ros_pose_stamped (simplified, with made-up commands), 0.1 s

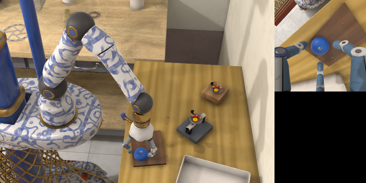R 444 -104 936, -1 1 -100, 86 51 -1, 69, tips 0 -43 147, 37 21 146, -37 21 147. Base. Camera 624 -995 2143, -15 69 -71, 98 21 0
pose: {position: {x: 0.4441, y: -0.1044, z: 0.9361}, orientation: {x: -0.494, y: -0.870, z: 0.000, w: 0.007}}
gripper: {position: 0.0694}
thumb: {thumb_x: 0.0000, thumb_y: -0.0427, thumb_z: 0.1466}
index: {index_x: 0.0371, index_y: 0.0209, index_z: 0.1463}
middle: {middle_x: -0.0371, middle_y: 0.0213, middle_z: 0.1467}
base: {forward: 0.0000, left: 0.0000, turn_left: 0.000}

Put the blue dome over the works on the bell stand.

pose: {position: {x: 0.4442, y: -0.1047, z: 0.9212}, orientation: {x: -0.493, y: -0.870, z: -0.001, w: 0.002}}
gripper: {position: 0.0696}
thumb: {thumb_x: 0.0000, thumb_y: -0.0428, thumb_z: 0.1465}
index: {index_x: 0.0373, index_y: 0.0210, index_z: 0.1463}
middle: {middle_x: -0.0373, middle_y: 0.0213, middle_z: 0.1467}
base: {forward: -0.0001, left: 0.0001, turn_left: 0.000}
